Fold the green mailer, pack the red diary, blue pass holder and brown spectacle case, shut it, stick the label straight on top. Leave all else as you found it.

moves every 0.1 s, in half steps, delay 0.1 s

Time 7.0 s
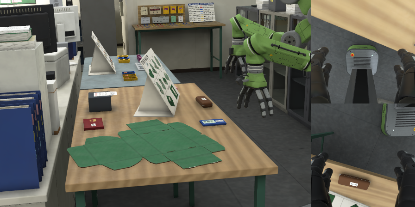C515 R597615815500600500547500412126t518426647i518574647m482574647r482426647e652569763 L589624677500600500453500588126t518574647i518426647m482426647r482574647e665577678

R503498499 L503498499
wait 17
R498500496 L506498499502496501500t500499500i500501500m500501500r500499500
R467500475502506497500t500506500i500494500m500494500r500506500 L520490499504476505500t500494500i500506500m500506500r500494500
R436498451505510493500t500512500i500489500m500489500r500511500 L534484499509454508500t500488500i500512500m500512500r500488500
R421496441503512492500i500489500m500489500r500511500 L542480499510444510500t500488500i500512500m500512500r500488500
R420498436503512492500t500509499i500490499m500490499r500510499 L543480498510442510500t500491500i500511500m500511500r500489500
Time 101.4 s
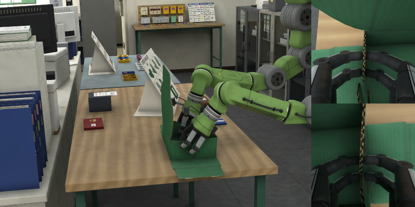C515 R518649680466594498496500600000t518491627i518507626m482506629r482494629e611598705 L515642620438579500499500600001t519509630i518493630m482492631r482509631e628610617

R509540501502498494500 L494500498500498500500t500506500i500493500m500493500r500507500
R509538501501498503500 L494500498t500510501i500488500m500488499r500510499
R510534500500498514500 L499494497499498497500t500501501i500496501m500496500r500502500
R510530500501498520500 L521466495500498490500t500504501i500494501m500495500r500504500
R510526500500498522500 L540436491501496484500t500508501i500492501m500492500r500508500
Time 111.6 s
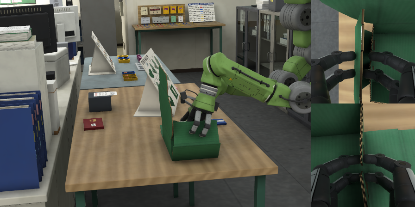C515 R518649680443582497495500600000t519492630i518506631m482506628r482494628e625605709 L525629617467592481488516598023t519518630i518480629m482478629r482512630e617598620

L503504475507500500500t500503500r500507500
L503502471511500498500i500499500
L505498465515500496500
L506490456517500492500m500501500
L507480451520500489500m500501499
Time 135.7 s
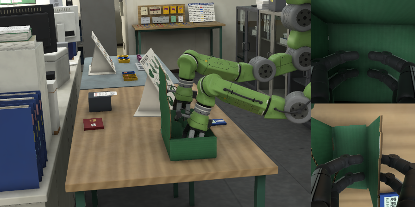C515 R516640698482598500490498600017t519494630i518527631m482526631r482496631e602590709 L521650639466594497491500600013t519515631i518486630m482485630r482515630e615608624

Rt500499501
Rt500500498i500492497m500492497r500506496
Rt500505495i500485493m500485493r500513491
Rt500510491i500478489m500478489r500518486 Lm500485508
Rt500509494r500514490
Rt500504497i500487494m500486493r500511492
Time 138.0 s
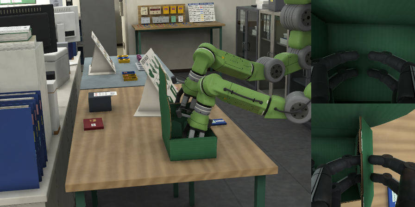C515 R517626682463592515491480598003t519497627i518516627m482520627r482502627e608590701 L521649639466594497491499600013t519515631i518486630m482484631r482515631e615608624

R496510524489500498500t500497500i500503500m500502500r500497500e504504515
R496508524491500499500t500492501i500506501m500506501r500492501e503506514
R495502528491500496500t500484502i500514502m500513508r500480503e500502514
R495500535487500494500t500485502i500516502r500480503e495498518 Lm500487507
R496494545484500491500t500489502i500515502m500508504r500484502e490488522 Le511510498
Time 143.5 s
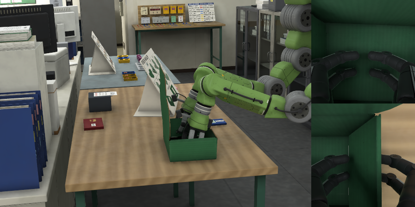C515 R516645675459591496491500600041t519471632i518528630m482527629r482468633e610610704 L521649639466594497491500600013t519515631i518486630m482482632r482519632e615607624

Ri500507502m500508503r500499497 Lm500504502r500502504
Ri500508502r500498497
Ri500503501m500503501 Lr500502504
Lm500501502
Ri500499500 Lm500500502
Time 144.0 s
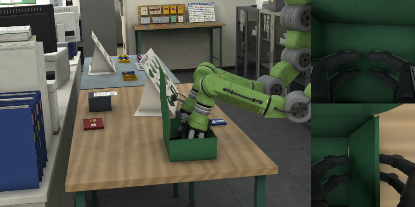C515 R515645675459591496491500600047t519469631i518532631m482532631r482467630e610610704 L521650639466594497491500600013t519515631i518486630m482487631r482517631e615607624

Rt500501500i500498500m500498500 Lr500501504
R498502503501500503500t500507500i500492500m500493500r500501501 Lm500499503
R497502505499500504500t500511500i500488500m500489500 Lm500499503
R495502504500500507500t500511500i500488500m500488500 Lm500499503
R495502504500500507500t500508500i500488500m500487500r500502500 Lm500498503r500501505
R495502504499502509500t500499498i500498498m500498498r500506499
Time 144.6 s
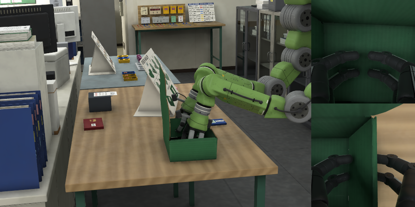C515 R515645676456590496491500600030t519477631i518523631m482523631r482467631e611610704 L521650639466594497491499600013t519515631i518486630m482487630r482516630e615607624

R493502503499502509500t500499497i500497496m500498496r500509497 Lm500498503
R492502502500500507500t500502497i500495496m500496496r500512497 Lm500498503r500501505
R493504503500500507500t500505498i500494497m500494497 Lm500498503
R495502504500502507500t500505499i500493498r500509498
R496502502500502507500t500505499i500493498m500494499r500508498 Lm500498503
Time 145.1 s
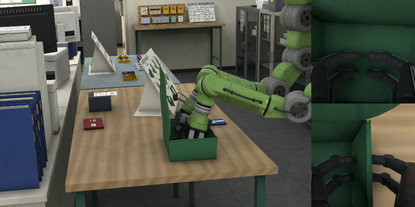C515 R513645677450586496491500600021t519480629i518517628m482517628r482476629e614612705 L521650640466594497491499600013t519515631i518486630m482485630r482515630e615607624

Rt500504499i500493498m500494498r500508497 Lm500498503
Rt500505499i500493498m500493498r500509497 Lr500502505
R498500499t500505499i500492497m500492498r500509497 L498502499500500500500
R499500497t500505499i500491497m500492498
Rt500505499m500492498r500506499
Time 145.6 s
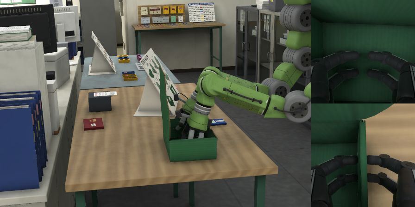C515 R513645678447585496492500600009t519486628i518511627m482511627r482484627e616613706 L521649640467594497491499600013t519515631i518486630m482485631r482514631e614607624

Lr500504503
Lr500504502
Ri500494497m500494497r500504498
R505500493501500496500t500502498i500496498m500496498r500501499 L506516499r500505502
R508500488500500490500t500501499i500498499m500498499r500499500 L508530498499500502500m500499500r500505501
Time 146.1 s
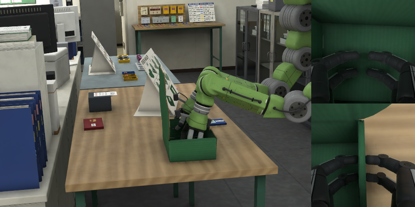C515 R512645678447585496492500600007t519487629i518510628m482510628r482486628e616613706 L520649640466594497491499600013t519515631i518486630m482484632r482514632e615607624

Rt500499500i500499500m500499500r500498501 L509536497m500500501
R505502493500500500500i500499500m500499499r500497501
R502504497499500504500i500497499m500497498r500499500 L511532498m500500503
R498504499499500504500i500496498m500495498r500501500 L510532500
R497504501501500506500t500503498i500493496m500493496r500504498 Lm500500504r500504505
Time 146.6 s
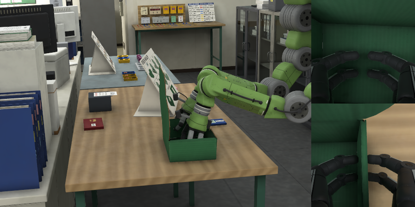C515 R513645677449586496492500600011t519486629i518513629m482513629r482482629e615612706 L520650639465594497491500600013t519515631i518486630m482485629r482515629e615608624

R497504501500502507500t500504498i500492496m500492496r500506498
R497504501t500505498i500492496m500492496r500507497
R496502499501500503500 Lm500500505r500504506
hold
Rt500504498
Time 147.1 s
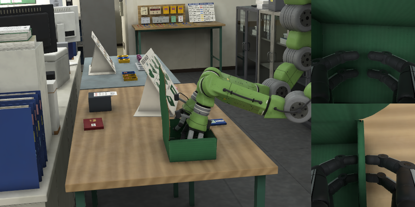C515 R512645678445583496493500600007t519487628i518510628m482510627r482485628e616613706 L520650639465594497491500600013t519515631i518486630m482485629r482515629e615607624

Lr500505506
hold
Lm500500505
hold
hold
L510534500m500499505r500505506
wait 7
R496502499
hold
Rt500504497m500494498r500503499 Lm500498505
Lr500505506
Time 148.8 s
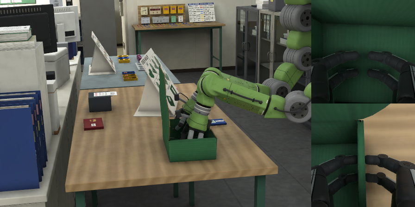C515 R512645678445583496493500600006t519487628i518509628m482509627r482486628e617613706 L520650639465594497491500600013t519515631i518486630m482485630r482515630e615607624

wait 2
R497510498i500495497m500496499r500502500
R497520498
R498530499t500503498i500496498r500501500
R498538499t500503499m500497499 Lr500506506
R500540500
R500546500t500501501i500497499r500502499
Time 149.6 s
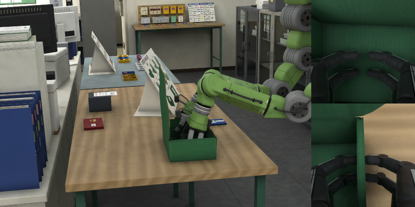C515 R512647678444583496493500600005t519488627i518509627m482509627r482486628e617614706 L520650639465594497491500600013t519515631i518486630m482485631r482515631e615607624

R500546500
Rr500501499 Lr500506505
Lm500497504
hold
hold
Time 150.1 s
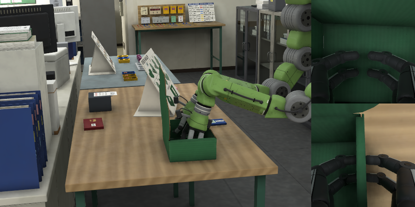C515 R512648678446584496493500600006t519488628i518510627m482510627r482487627e616613706 L520649639464593497491500600013t519515631i518486630m482485631r482515631e615607624

R497526498i500497499m500497499
R495514494t500501500i500499500m500499500
R493506493t500499500i500500499m500500499r500499500
R495498494i500501500m500501500 L508532498
R495492497t500497500i500501500m500501500r500497501 L507514490r500507505
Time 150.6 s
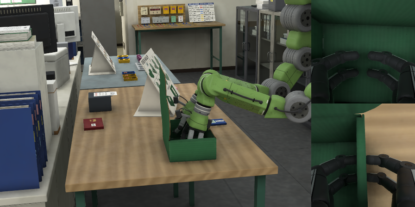C515 R512648678446584496493500600007t519488628i518511627m482511628r482487627e616613706 L520650639465594497491500600013t519515631i518486630m482485631r482515631e615608624

R495486497t500497500i500502500m500502500 L504488483498502499500
R498470496t500495500i500505500m500505500r500495500 L503454485
R504448498t500493501i500510501m500509501r500492501 L502420489m500498500r500501501
R507424500499500502500t500494502i500509502m500508502r500494502 L505404489502498501500m500501497r500496497
R509410504498504499500t500498502i500504502m500504502r500498502 L508410481504492501500m500502496r500494495
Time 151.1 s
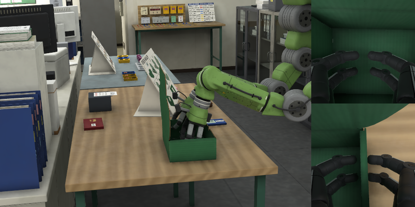C515 R511642677445583496493500600018t519482628i518516628m482516628r482482628e615612705 L520641637466594497492500600013t519515631i518486630m482483635r482521635e614605623

R520422516493514493500t500494502i500506502m500507502r500495502 L513434460507482500500m500502497r500495496
R534446528488526489500t500490502i500511501m500511501r500490501 L518460435510470500500
R549472541482540483500t500486506i500516508m500516508r500484508 L524478415512462501500
R561490552479550478500t500485512i500519515m500518515r500481515 L530488404514456500500t500503500i500496501m500497500r500503500
R569498559475554476500t500484514i500517515m500518515r500482515 L534494402516452499500t500505500i500494501m500495500r500505500
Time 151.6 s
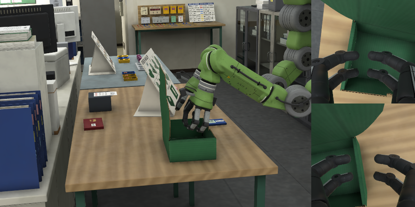C515 R518624683450586498511509599044t519470632i518530632m482529632r482471632e614608706 L524625624465594497472492596013t519515631i518486630m482485631r482515631e614601619

R571502559475556476500t499483510i500517509m500518509r500483509 L534498402516452499500i500495500
R569506552478556475500t499483504i500517503m500518503r500483503 L534500404514450497500i500497500
R567510541481556475500t500485501i500515501m500514501r500486501 L537502404513448495500r500501500
R567518526485558473500t500489500m500509500 L537502404515446493500
R567524512488558472500e525480505 L537502404515446493500e500500486
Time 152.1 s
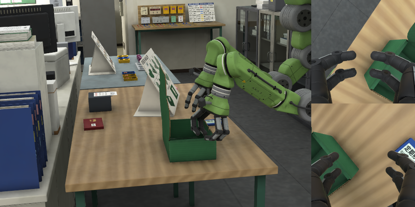C515 R537625697468595499560521577097t518444647i518557647m482558647r482443647e620607711 L533625597468595496433480571023t519520631i518480631m482480631r482520631e620603611

R567530502490558472500t500498500i500501500e515486503 L537502404513448495500e500498471
R564532498493558471500 L537502404515448496500
R564534495493558471500 L537504404516446494500
R561530496494554474500 L537502404515446493500
R540520498497534483500 L540502403513448495500
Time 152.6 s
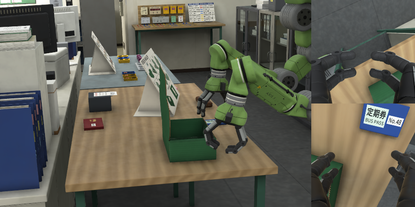C515 R552631698490599501592509538107t518439647i518562647m482561647r482439647e627603712 L542626574474597497408476532024t519520631i518480631m482480631r482520631e620602603

L537502411511452495500
L523502445508470496500
hold
L502498501
L501496503497500501500
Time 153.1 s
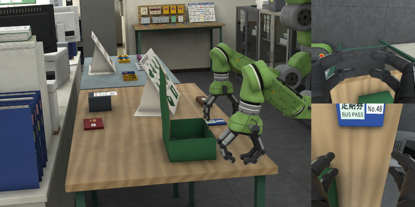C515 R559635697500600500598500518107t518439647i518561647m482561647r482439647e630600713 L550627553479598499402479492024t519520631i518480631m482480631r482520631e619600595

hold
hold
hold
hold
R503498502
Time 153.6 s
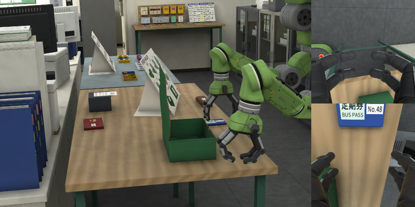C515 R559635697500600500598500518107t518439647i518561647m482561647r482439647e630600713 L550626553479598498402479492024t519520631i518480631m482480631r482520631e619600595

R505498503
hold
hold
hold
B500496500
B502485502
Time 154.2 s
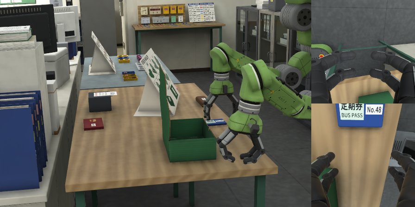C515 R560635698500600500598500519107t518439647i518561647m482561647r482439647e630600713 L550626553479598498402479492024t519520631i518480631m482480631r482520631e619600595

B504469505
B505456507
B506450508
B506450507
L503500499 B505457506
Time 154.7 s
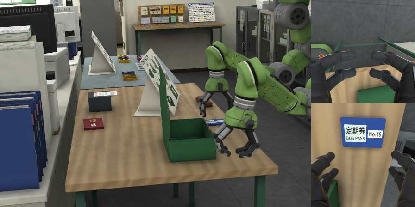C515 R557635710500600500598500520107t518439647i518561647m482561647r482439647e626600729 L549627565479598498403479491024t519520631i518480631m482480631r482520631e617600612

B503471505
B502487503
B505498501
B513502500
B524501501
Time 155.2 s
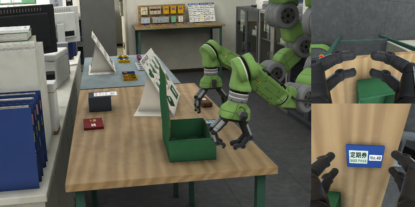C515 R552635725500600499598500522107t518439647i518561647m482561647r482439647e622600742 L548626581479598497403479489024t519520631i518480631m482480631r482520631e614600624

B534500502
B542499502
B548499502
B553500502
B555501503
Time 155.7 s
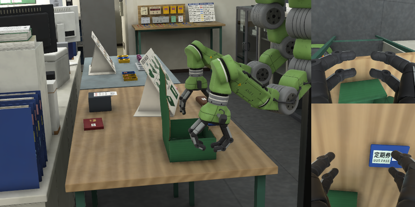C515 R533635722500600500597500522107t518439647i518561647m482561647r482439647e603600739 L529626578479598497403479489024t519520631i518480631m482480631r482520631e596600622

B555500503
B552500503
B548500502
B542500502
B535500501
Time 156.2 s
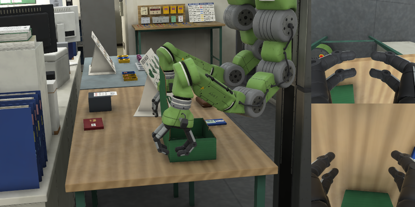C515 R504635717500600500597500523107t518439647i518561647m482561647r482439647e574600735 L502627572480598497403479488024t519520631i518480631m482480631r482520631e568600618

B525500501
B515500501
hold
hold
hold
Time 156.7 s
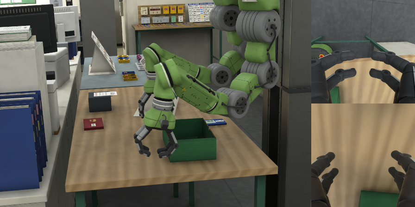C515 R492635715500600500597500524107t518439647i518561647m482561647r482439647e562600734 L490627571480598497403479487024t519520631i518480631m482480631r482520631e557600616

hold
hold
hold
hold
hold
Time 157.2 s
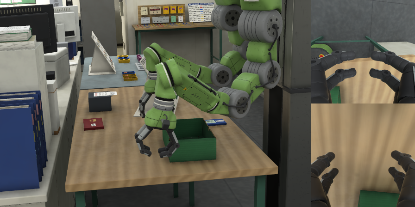C515 R492635715500600500597500524107t518439647i518561647m482561647r482439647e562600734 L491627571480598497403479487024t519520631i518480631m482480631r482520631e557600616

hold
hold
R461496504500502500500
R418494507e429478487 Le498502499
R401492507500504500500e417464487 Le498504499
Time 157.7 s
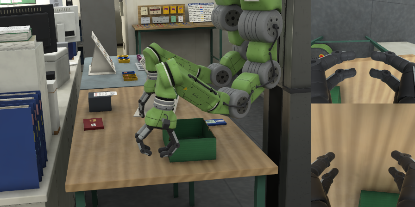C515 R490634715500600500597500523107t518439647i518561647m482561647r482439647e559600733 L491626571479598497403479487024t519520631i518480631m482480631r482520631e557600616

R402490508e420464489 Le498504499
R407490509501504503500e421470492
R407490512499504504500e416478491
R407490516e417482497 Le500496500
R408492521499502504500e418478499
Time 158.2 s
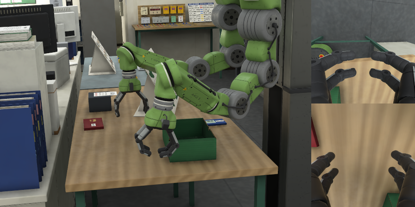C515 R463633717501600500598499520107t518439647i518561647m482561647r482439647e536591730 L491626571479598497403479487024t519520631i518480631m482480631r482520631e557601616

R409492527
R411496531501502503500
R410496535
R411496538
R412496539
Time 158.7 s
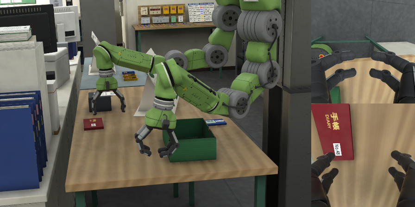C515 R438632724502600500598498518107t518439647i518561647m482561647r482439647e513582731 L491626571479598497403479487024t519520631i518480631m482480631r482520631e557600616

R420498539
R451498525
R483496510
hold
hold
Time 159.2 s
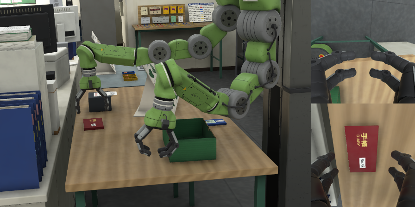C515 R422632731501600500598499518107t518439647i518561647m482561647r482439647e499572734 L491626571480598497403479487024t519520631i518480631m482480631r482520631e557600616

hold
hold
R501530498
R503558499499502502500
R504562501
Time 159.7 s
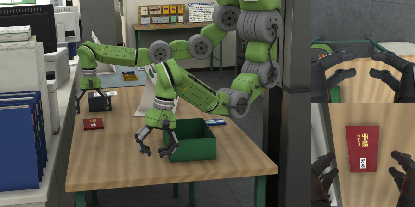C515 R422634731500600500598500519107t518439647i518561647m482561647r482439647e499573734 L491626571479598497403479487024t519520631i518480631m482480631r482520631e557600616

R503548502
R502538501
R502530501
R503516499
R504506501500500500500
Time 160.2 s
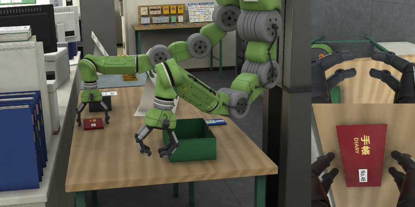C515 R422647731500600500598500518107t518439647i518561647m482561647r482439647e499577734 L491626571479598497403479487024t519520631i518480631m482480631r482520631e557600616

hold
Rt500504500i500498500m500498500r500503500
Rt500509500i500492500m500492500r500508500
Rt500512500i500488500m500488500r500512500
Ri500488500m500488500r500511500
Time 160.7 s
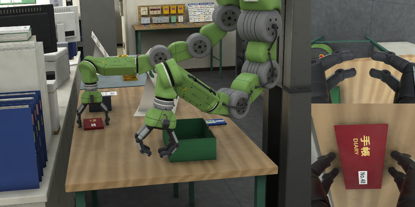C515 R422648731500600500598500518101t518442647i518559647m482559647r482441647e499577734 L491626571479598497403479487024t519520631i518480631m482480631r482520631e557600616

Rt500506500i500495500m500495500r500505500
Rt500494500m500499500r500501500
Rt500498500i500491500m500491500r500509500
Rt500506500i500482499m500482499r500518499
Rt500514500i500475498m500475498r500525498
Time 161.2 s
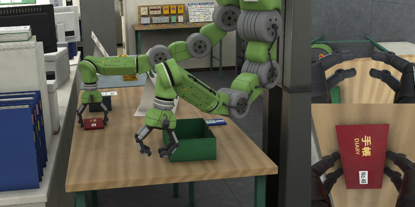C515 R422648731500600500598500518087t518447647i518550647m482550646r482450647e499577734 L491626571479598497403479487024t519520631i518480631m482480631r482520631e557600616

hold
Rt500510500i500480498m500479498r500524498
Rt500508501i500482499m500482499r500522499
Rt500506500i500485499m500485499r500519499
Rt500503501i500489500m500488500r500515500
Rt500501500i500492500m500491500r500512500
Rt500502500i500491500r500514500
Rt500508500i500483499m500483499r500522499
R503494499t500511500i500480499m500479499r500525498
R508474498i500479498m500479498r500526498
R516452494i500480498
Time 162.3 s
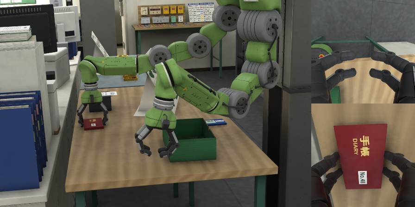C515 R422647730500600500598500517080t518450647i518546647m482546647r482450647e499577734 L491626571480598497403479487024t519520631i518480631m482480631r482520631e557600616

R546454483
R576464470
R595474464
R599478461501498498500
R601484465
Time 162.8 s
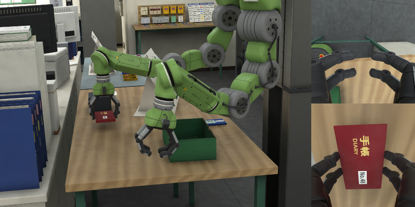C515 R439637724498600500598502518080t518450647i518546647m482546647r482450647e513586732 L491626571480598497403479487024t519520631i518480631m482480631r482520631e557600616

R604488469
R606490476
R609492483
R610496488
R611498494e594502511 Le498502499
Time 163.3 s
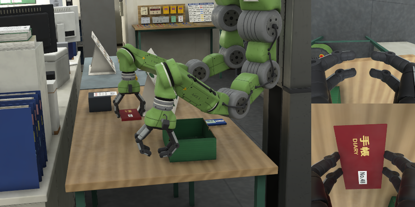C515 R467635717498600500598502518080t518450647i518546647m482546647r482450647e538594730 L491626571480598497403479487024t519520631i518480631m482480631r482520631e557600616

R611498494
R603498495
R564500498
hold
R502500501499500497500
